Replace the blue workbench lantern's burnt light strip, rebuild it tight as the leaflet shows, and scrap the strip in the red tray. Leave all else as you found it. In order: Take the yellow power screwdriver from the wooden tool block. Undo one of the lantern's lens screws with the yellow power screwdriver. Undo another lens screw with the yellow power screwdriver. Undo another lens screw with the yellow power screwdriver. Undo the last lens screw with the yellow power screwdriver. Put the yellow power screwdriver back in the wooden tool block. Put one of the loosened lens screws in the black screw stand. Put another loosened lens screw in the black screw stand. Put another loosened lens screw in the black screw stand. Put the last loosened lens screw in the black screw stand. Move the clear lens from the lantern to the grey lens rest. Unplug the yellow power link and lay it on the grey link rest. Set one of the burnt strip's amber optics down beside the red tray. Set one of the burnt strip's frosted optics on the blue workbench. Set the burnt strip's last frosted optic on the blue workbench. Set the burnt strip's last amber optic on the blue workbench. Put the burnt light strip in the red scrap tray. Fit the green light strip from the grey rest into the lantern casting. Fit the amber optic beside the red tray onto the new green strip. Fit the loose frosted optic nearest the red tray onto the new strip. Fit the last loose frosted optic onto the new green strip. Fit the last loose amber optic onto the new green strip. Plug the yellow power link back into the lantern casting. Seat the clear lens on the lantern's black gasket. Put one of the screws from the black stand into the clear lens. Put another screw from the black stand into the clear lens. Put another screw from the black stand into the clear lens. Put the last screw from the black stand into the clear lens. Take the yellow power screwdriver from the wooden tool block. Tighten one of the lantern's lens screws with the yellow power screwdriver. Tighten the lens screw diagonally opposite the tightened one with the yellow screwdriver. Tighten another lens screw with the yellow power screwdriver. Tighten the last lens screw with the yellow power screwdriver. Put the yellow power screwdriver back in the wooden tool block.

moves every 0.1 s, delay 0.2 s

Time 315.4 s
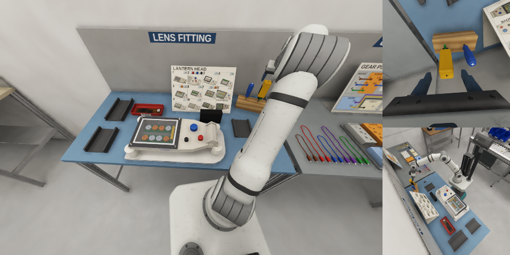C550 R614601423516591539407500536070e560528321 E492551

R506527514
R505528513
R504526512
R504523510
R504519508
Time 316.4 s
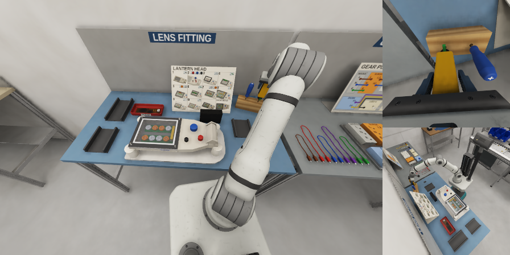C550 R618620432516591539407500536056e565537331 E492551

R500499500500500500460
R500499500500500500460
hold
hold
hold
R500500500500500500460
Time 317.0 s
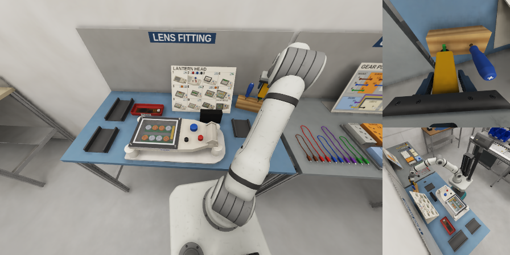C550 R618620432516591539407500536055e565537331 E492551

R500500500500500500460
R500499500500500500490
R500491499500500500490
R500481499500500500490
R500472499
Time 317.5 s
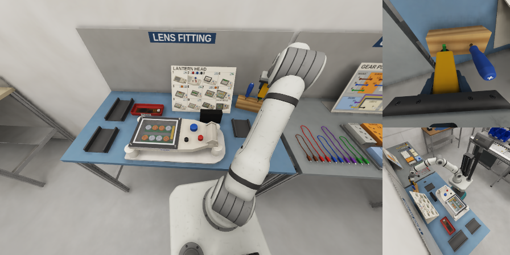C550 R618619432515591539407500536042e565537331 E492551

R500471499
R500471499
R500470499
R500465496500502500500
R500463490500505500500
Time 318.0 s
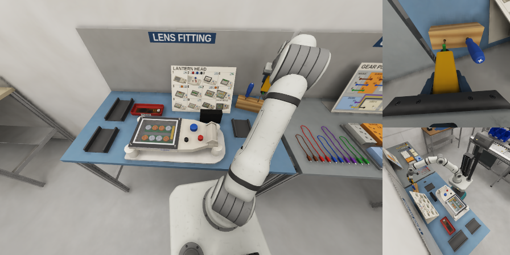C550 R618605432515591539407500536042e563535328 E492551

R500476472500515500500
R500493454500526500500
R500502443500531500500
R500504442500532500500
R500505442500532500500
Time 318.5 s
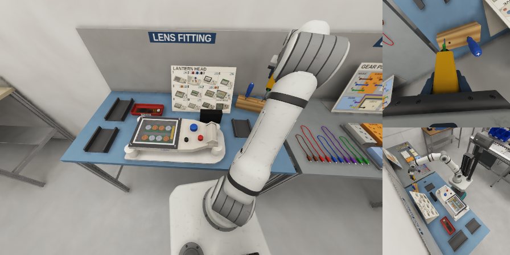C550 R618596415527591532423500564042e557524316 E492551

R500505442500532501500
R499505441500532501500
R499505441499532501500
R499505442499532500500
R499505441499532500500
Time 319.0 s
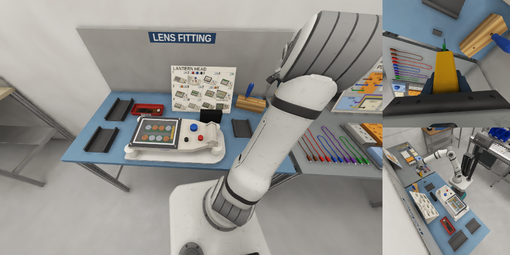C550 R618599384540591513471500596042e549516301 E492551

R498506441500532500500
R497505441500532501500
R497505442499532501500
R497505442499532500500
R496506442499532500500
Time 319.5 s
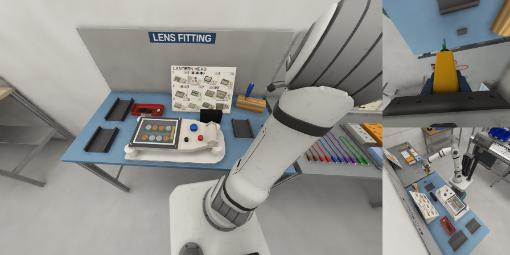C550 R617601354540591488528500596042e544512289 E492551

R496506441500532501500
R496508442500533501500
R495512442500533500500
R495518443499532500500
R495524444499531501500
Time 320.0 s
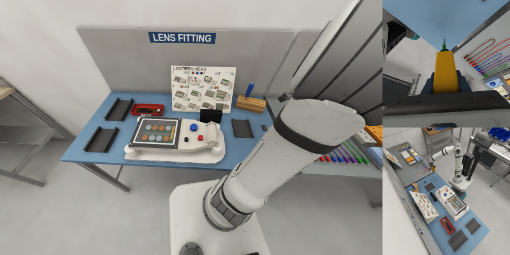C550 R615606323527591468577499564042e541511281 E492551

R496532448500530501500
R496539453500527500500
R496549466499520500500
R497556479499513500500
R499559491500507500500
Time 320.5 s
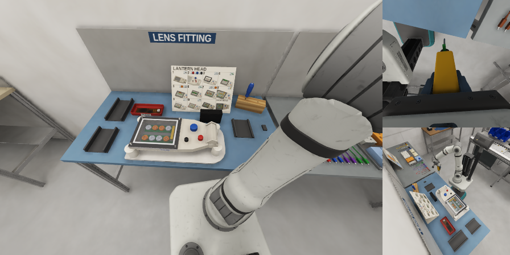C550 R613624298509591459598500520042e548512282 E492551

R500556499
R500541507
R500524514
R500510515
R500502513
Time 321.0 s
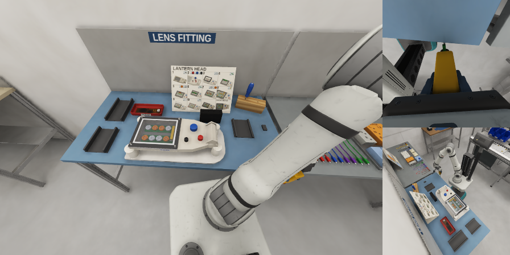C550 R613649298506590458599500514042e565518293 E492551

R501499508
R501500508
hold
hold
R499495497504498501500
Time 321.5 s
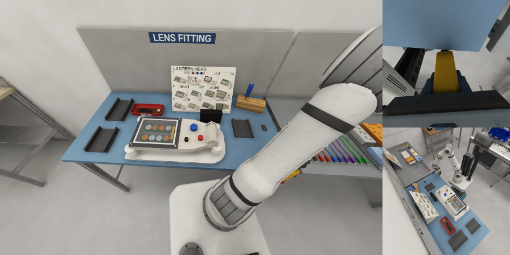C550 R613649301506589455599500513042e566519297 E492551

R496487488504495500500
R484473482502486500500
R472462483500477500500
R465457491499471500500
R463457498499470500500
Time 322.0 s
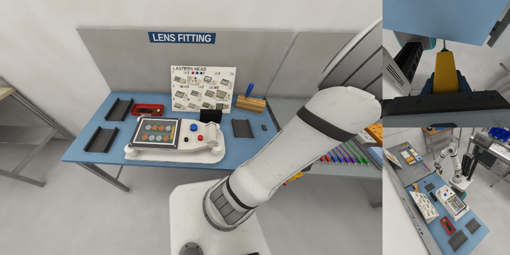C550 R607640295514591461595500533042e551513285 E492551

R463460512499471500500
R463463527500473501500
R465468539500477501500
R467472546500480501500
R468474549500481501500
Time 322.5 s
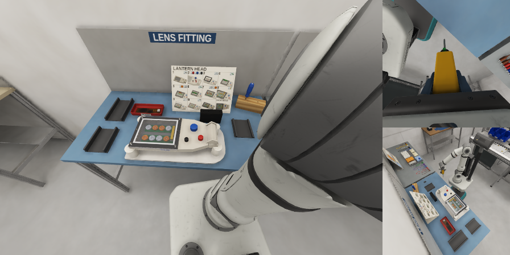C550 R588620303532590472567499574042e524510261 E492551

R468474550500481501500
R468473549500481500500
R468472549500481501500
R468471548500480501500
R468470548500479500500
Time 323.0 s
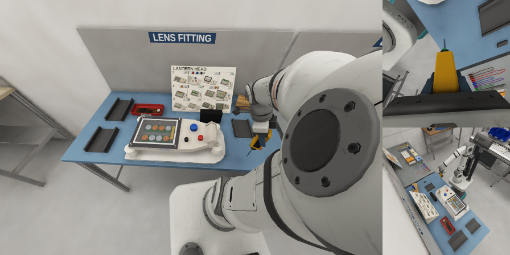C550 R571606329540590484538500593042e528511257 E492551

R467468547500479500500
R466468547500478501500
R464469546500476501500
R461471544501475500500
R455476541501473500500
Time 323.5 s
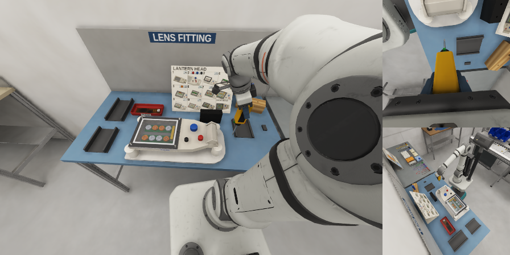C550 R553590353542591500498500600042e531510263 E492551

R450482537500470500500
R446490532500468500500
R444496526500468500500
R442501521500468501500
R441505518500468501500
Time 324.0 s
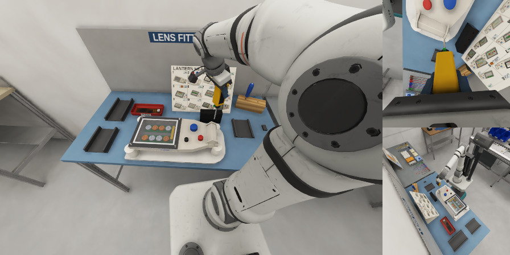C550 R527582371537590522447500585042e531510269 E492551

R441507516500468500500
R442507515500468500500
R447506514500469501500
R453504512500469501500
R460503510500468500500
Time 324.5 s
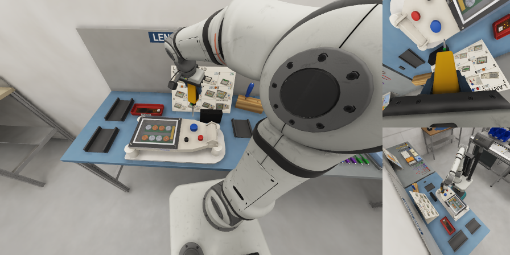C550 R498586379518591538410500543042e529510275 E492551

R465503508500470500500
R475506506500477500500
R484510504500485500500
R492508502500492500500
hold
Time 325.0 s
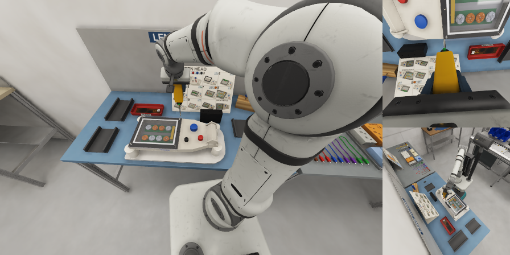C550 R482589382500591542400501499042e526510279 E492551

hold
R500499500
hold
R500502500
R500505500499500501500
R500506500
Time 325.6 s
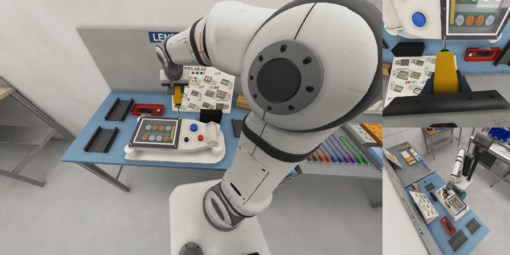C550 R482590383499591542400500496042e526510280 E492551

R500505500
R500506499
R500506499
R500507500
R500510500
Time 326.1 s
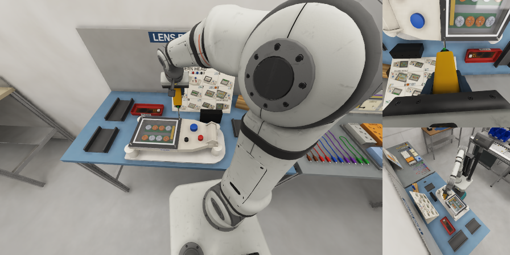C550 R481593383498591541400500496042e526510281 E492551

R500511500
R501511500
hold
hold
hold
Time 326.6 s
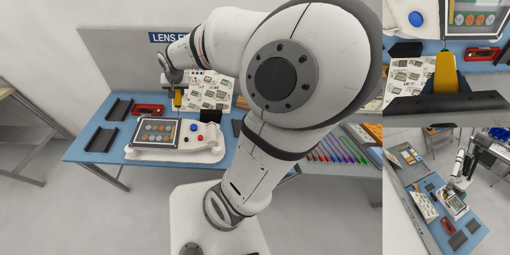C550 R481593383498590544400499496042e526510280 E492551

hold
R500511501
hold
hold
R498511499
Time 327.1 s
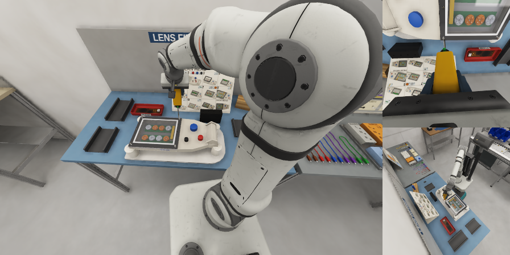C550 R482594383498590544400500496042e525510281 E492551

hold
hold
hold
R498511500
hold
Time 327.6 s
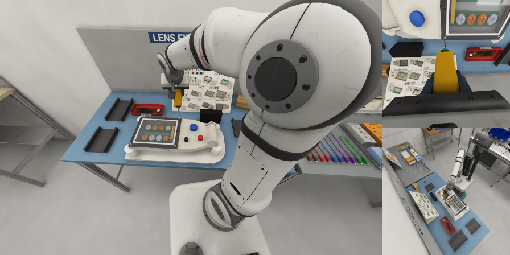C550 R482594383499590543400501496042e525510281 E492551

hold
R500511498
hold
hold
hold
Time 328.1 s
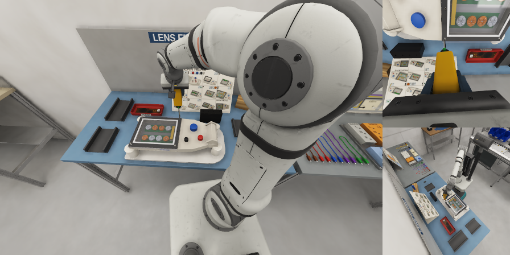C550 R481594383498591542400499496042e525510281 E492551

hold
hold
R499510501
hold
R501510501
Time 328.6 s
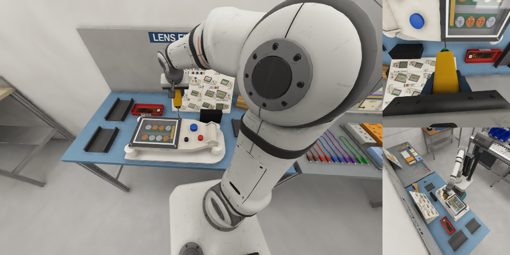C550 R481594383497591542400499496042e525510281 E492551

hold
hold
R501511500
hold
hold
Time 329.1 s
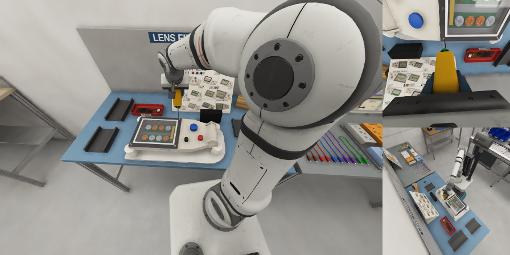C550 R481594383497590543400499496042e525510281 E492551

hold
hold
hold
hold
hold
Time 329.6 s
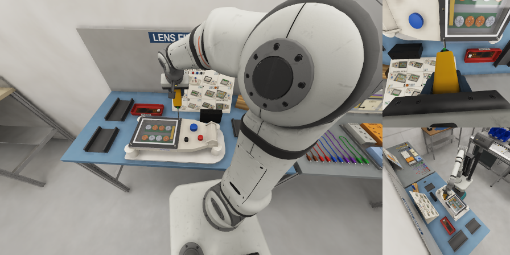C550 R481594383497590542400498496042e525510281 E492551

hold
hold
hold
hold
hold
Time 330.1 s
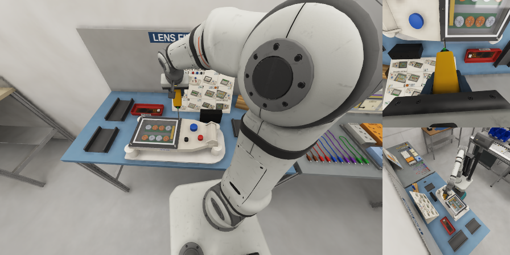C550 R481594383497591542400499496042e525510281 E492551

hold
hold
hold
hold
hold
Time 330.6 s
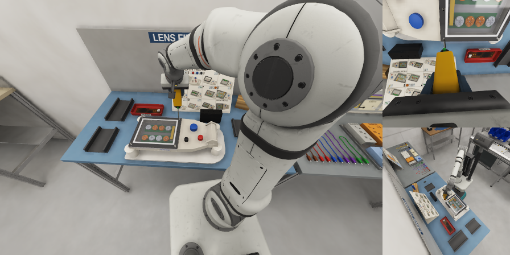C550 R481594383497591542400499496042e525510281 E492551

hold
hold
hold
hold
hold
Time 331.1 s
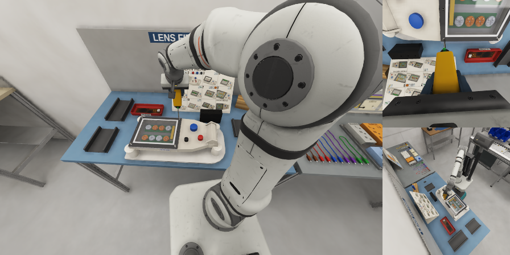C550 R481594383497591542400499496042e525510281 E492551

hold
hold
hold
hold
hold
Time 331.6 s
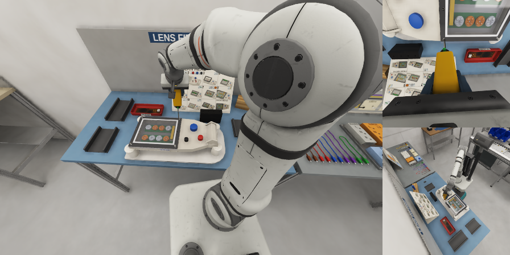C550 R481594383497591542400499496042e525510281 E492551

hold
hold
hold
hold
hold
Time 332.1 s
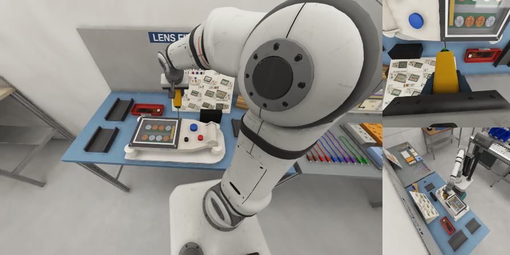C550 R481594383497590542400498496042e525510281 E492551

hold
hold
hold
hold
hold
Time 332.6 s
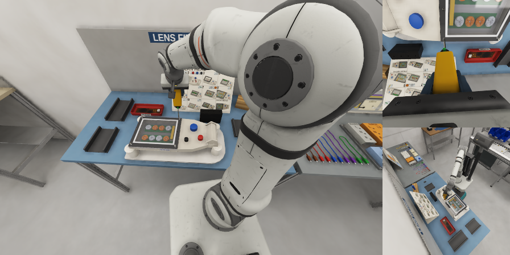C550 R481594383497591542400499496042e525510281 E492551

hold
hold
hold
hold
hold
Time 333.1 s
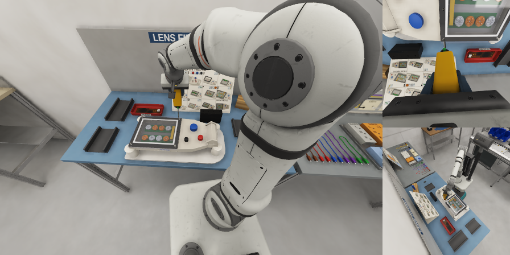C550 R481594383497591542400499496042e525510281 E492551

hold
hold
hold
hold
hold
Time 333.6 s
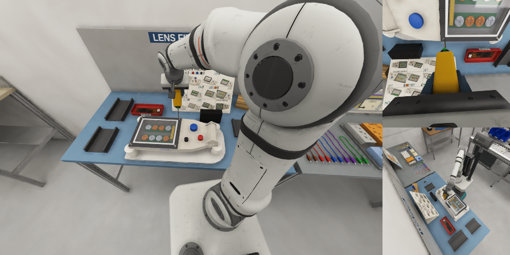C550 R481594383497591542400499496042e525510281 E492551

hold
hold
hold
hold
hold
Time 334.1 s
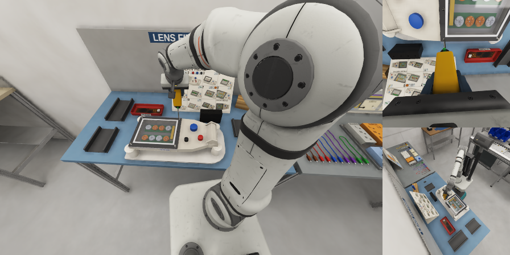C550 R481594383497591542400499496042e525510281 E492551

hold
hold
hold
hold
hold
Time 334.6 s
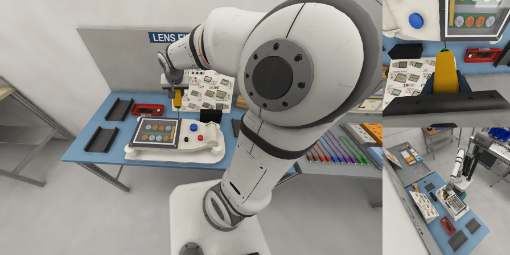C550 R481594383497591542400499496042e525510281 E492551

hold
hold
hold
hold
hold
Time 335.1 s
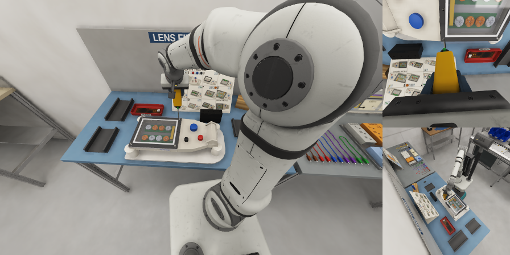C550 R481594383497591542400499496042e525510281 E492551

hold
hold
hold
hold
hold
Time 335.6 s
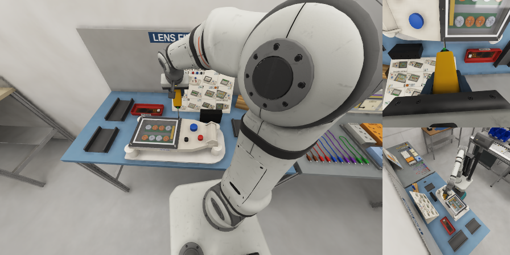C550 R481594383497591542400499496042e525510281 E492551

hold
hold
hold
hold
R501507501
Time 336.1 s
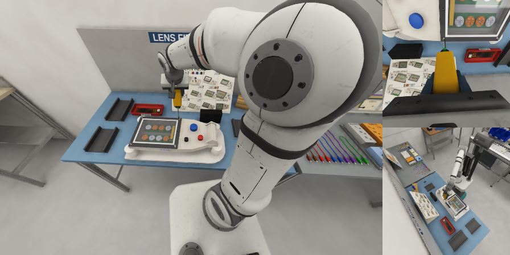C550 R481594383497591542400499496042e525510281 E492551

R501503500
R501502500499498499500
R500501500500497499500
R500500500500496499500
R500498500500496499500
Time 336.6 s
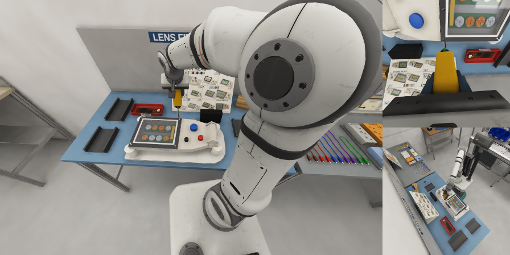C550 R481594383497591542400499494042e526510281 E492551

R500492499
R500486499
R501488499500503500500
R502493500500506500500
R501497500500505500500
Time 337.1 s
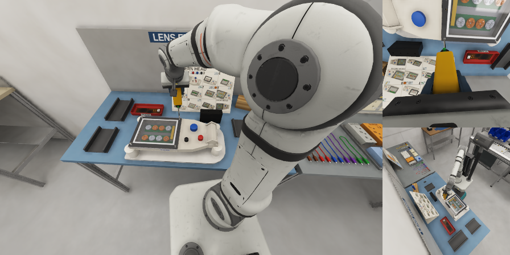C550 R481591383496591542400500491042e526510279 E492551

R500499500
hold
hold
R500504499
R500509499
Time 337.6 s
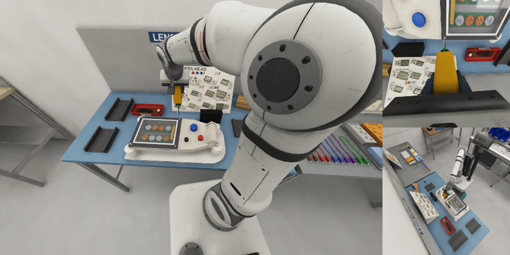C550 R482590383499591542400500496042e526510280 E492551

R500509499499500501500
R500505500
R500504500500500500500
R500504499
R500504499
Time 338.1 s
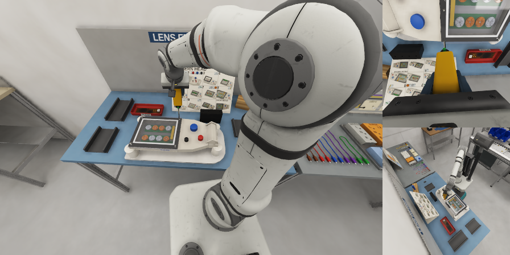C550 R482594383498591541400499496042e525510281 E492551

R500505500
R500508500
R500510500
R500511500
hold
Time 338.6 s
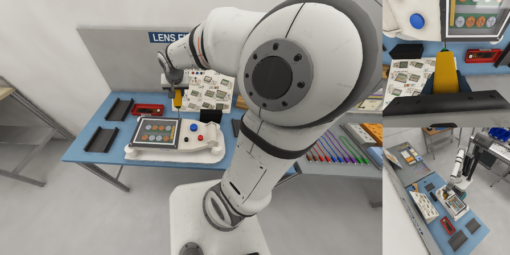C550 R481595383498591542400499496042e525510281 E492551

hold
hold
hold
hold
hold
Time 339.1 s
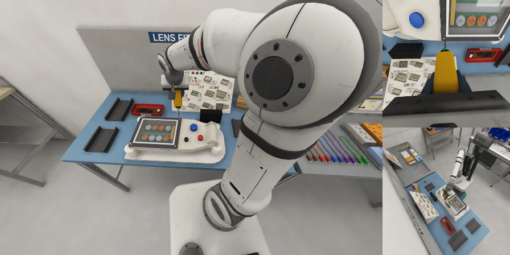C550 R481595383498590543400500496042e525510281 E492551

hold
hold
hold
hold
hold
